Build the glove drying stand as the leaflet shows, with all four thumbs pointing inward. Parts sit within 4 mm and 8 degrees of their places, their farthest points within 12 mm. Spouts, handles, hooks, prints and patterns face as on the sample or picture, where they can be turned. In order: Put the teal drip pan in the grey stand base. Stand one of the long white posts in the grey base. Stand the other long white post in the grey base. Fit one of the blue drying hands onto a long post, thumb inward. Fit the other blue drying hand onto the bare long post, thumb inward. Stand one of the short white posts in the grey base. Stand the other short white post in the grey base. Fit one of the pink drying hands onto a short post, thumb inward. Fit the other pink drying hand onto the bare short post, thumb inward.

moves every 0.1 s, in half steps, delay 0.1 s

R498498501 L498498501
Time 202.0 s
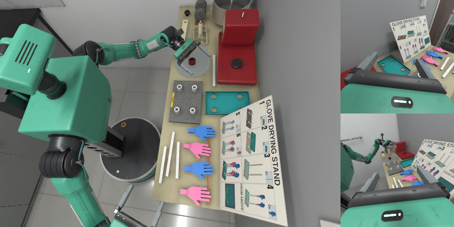C565 R457657243542514590591497458110e384726204 L513670382568524430426521436110e416717460

B497504499
B489513496
B478524492
B470534489
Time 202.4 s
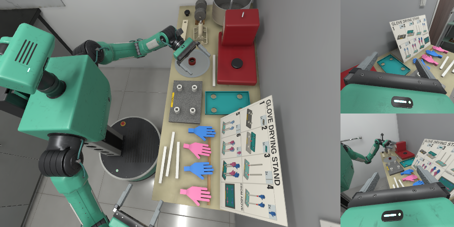C565 R452657246543514589590497457110e378726209 L510671384567525430426521437110e413717465

B465539488
B465540488
B470535489
B478526491
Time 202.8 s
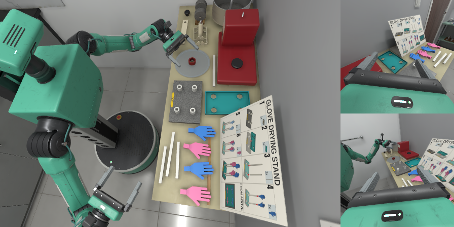C565 R435656260546514588589497454110e363726222 L497670396565524428424521439110e406717476

B487514495
hold
hold
hold
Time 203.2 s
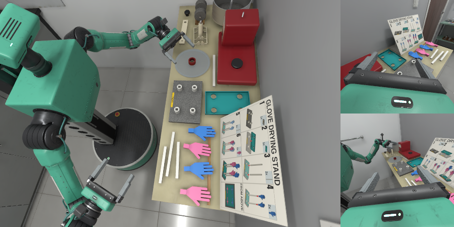C565 R430656264547515587588497453110e355726229 L494670399564524427423521440110e402717483

hold
hold
hold
hold
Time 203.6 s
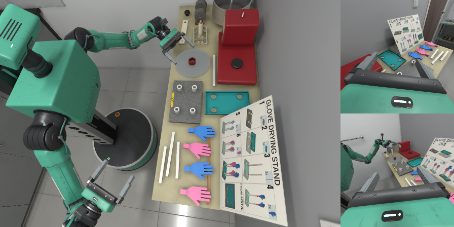C565 R430656264547514587588497453110e355726229 L494670399564524427423521440110e402717482

hold
R504508507496498502500 L505506497500496504500
R510520515493498504460 L517516493499492510460
R523542526485496506460 L534530484499486519460
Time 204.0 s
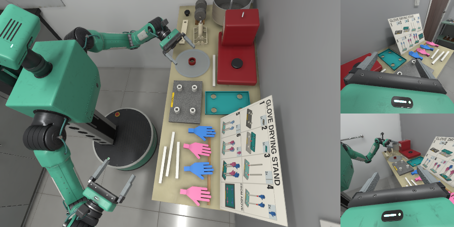C565 R431658265546516587589497454110e355726229 L495672399564526428424519438109e403717482

R534562538480492509460 L551546477499480528460
R544578547473490513460 L563558470498472535460
R551586552469488514460 L571568468500468538465
R552590554468488513478 L575570466504466537500
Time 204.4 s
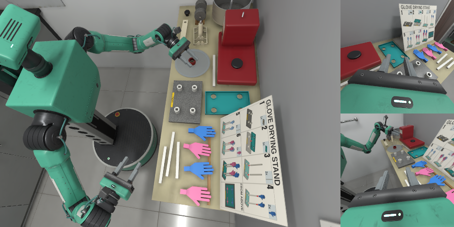C565 R440672274539534586591497460038e356724226 L507683393568539439433502426028e411719473

R551592552468488513500 L576570468506466536500
R551592552465488512500e555480488 L574568469506464533500
R553592551465488512500 L575570471510464531500
R553592551467486511500 L578570472513464527500
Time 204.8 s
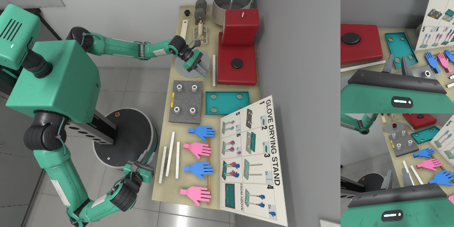C565 R452693285526557578595497470027e365719222 L524698386569560458455490411024e424719457

R553590551469486510500 L576568472515464524500e558470426
R550588550471488509500 L573566474515466519500e559450450
R545582546474490507500 L568562479515468515500e561434469
R537570539480492504500 L557554487514474509500e552438479
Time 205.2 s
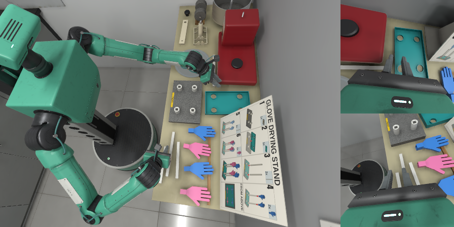C565 R464715297513576564598500481027e383718227 L543715379564575486483495402024e440708441

R525556530486496503500 L542544493510482506500e539448484
R513538520492498502500 L526532497505490502500e522466490
R505522513496498500500 L512520501e512482496
R501510506 L504510503500500500500
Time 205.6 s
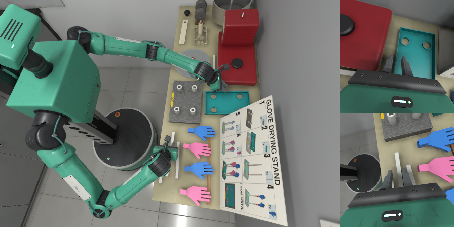C565 R468724301509581558599500483027e388719231 L550723378563577495492500400024e445701439

hold
hold
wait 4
R496496502 L496496502
hold
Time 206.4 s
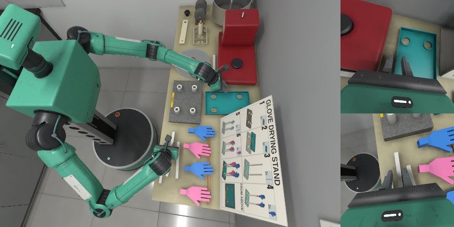C565 R469725301510581558599500484027e388720231 L550724378563577495492500400024e446700440

R496496502 L496496502
hold
hold
L503508501
L504520500e505494497
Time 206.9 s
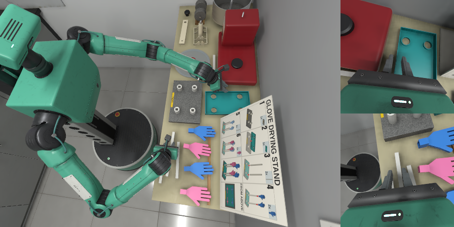C565 R468725301510581558599500484027e388719231 L550723378563577495492500400024e446700440

L506526499498498501500e509486500
L508526502e507490496
L504520500
L500514500
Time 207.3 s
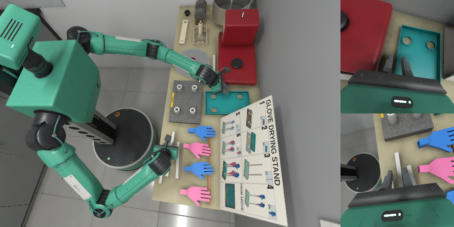C565 R468725301510581558599500484027e388719231 L552729378563578495493499400024e446699440

L498506501
L496502502e505492502
Le506488503
L498496501500500500476
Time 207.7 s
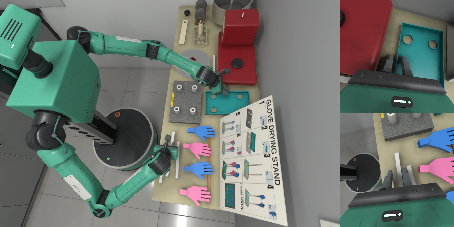C565 R468725301510581558599500484027e388720231 L552731378563578495493499400024e447698441

hold
hold
hold
hold
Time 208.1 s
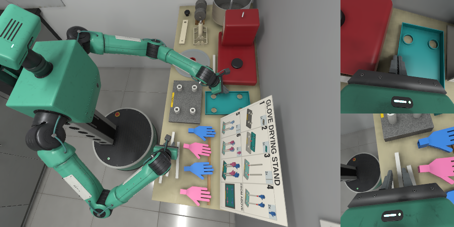C565 R468725301510581558599500484027e388719231 L552731378563578495493499400002e447698440

hold
L497486504
L493470508501502502500
L482450521500508504500
L469436535499514507500
L453432544499528512500
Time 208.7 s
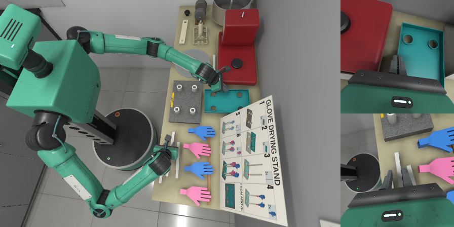C565 R468725301509581558599500484027e388719231 L550725380561579494490500400002e447696443

L441436543502544517500
L437452527502556520500
L440468507499562519500
L443480488496564518500
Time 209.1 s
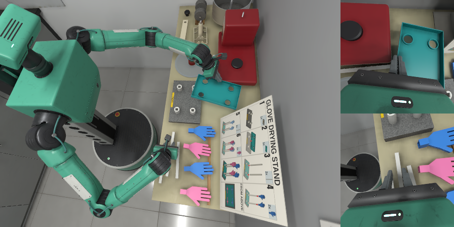C565 R468725302510581558599500484027e388719231 L539713387548585479462499408002e445690458

L445486475493566517500
L448494467491568514500
L449498460490568510500
L447502452486566508500
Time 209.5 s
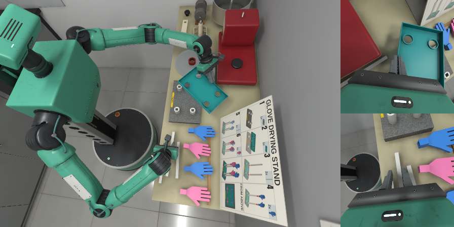C565 R468725302510581558599500484027e388719231 L528710383522588458423489437002e445688460

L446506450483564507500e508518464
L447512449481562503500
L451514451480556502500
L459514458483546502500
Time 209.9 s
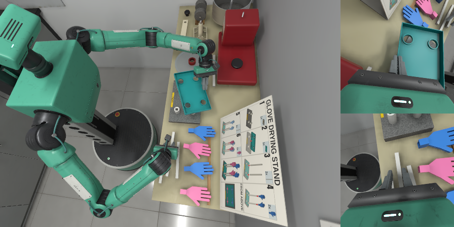C565 R468725302509581558599500484027e388720231 L517712372495583444403482482002e446691454

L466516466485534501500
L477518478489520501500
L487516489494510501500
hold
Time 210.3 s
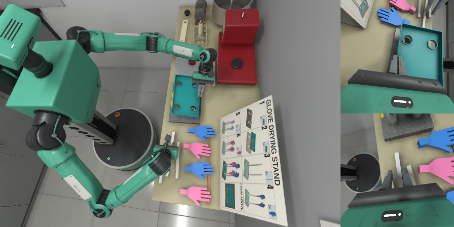C565 R468725302510581558599500484027e388720231 L510716364478576439402481510000e446694449

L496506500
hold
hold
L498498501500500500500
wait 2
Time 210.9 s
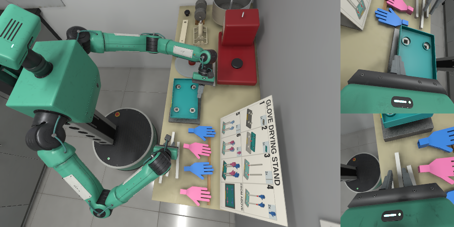C565 R468725302510581558599500484027e388720231 L509717364477575438403481513000e446695448

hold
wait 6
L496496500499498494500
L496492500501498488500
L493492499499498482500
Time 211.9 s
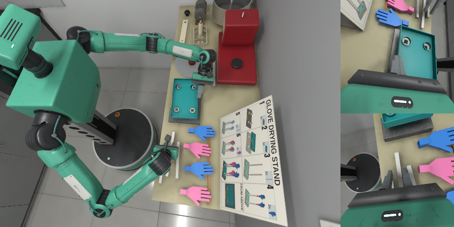C565 R468725302509581558599500484027e388720231 L509716364480576438402484512000e446695449

L492492498499496478520
L491494500498496480500
L493496499499498485500
L496498500500500491500
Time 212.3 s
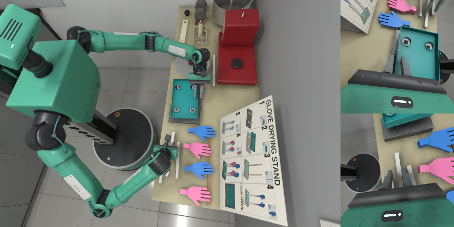C565 R468725302510581558599500484027e388720231 L508715364492578438400498509020e443697454

hold
hold
L498506501499498498500
L497512499
L497514499501498497500
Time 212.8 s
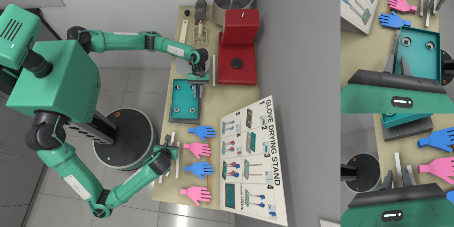C565 R468725301510581558599500484027e388720231 L508716363495578437400501509020e442698455

L498512501
L498510501
hold
hold
